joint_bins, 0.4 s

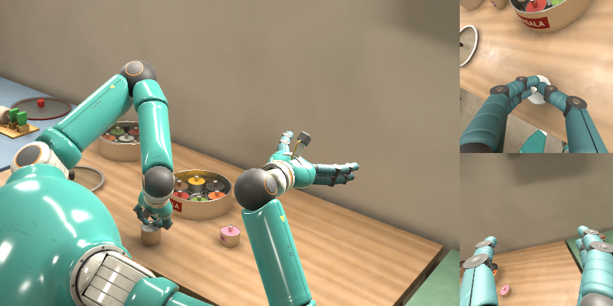R joints 71 67 23 133 65 -82 136, 496 -244 402, 92 40 -7, 37 -90 -22, 126, tips 0 -75 146, 12 74 147, -12 74 147. L joints 146 46 -105 137 -77 95 49, 344 172 65, 23 56 -79, 52 -76 -39, 0, tips 0 9 145, 12 -3 144, -12 -13 147. Torso joints 388. Base. Camera -294 -1115 935, 50 75 -42, 85 -53 6

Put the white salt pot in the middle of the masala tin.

128 128 128 128 128 128 128 255 128 128 128 128 128 128 128 128 128 142 170 128 122 112 140 56 0 128 128 128 128 129 128 128 127 128 128 128 128 128
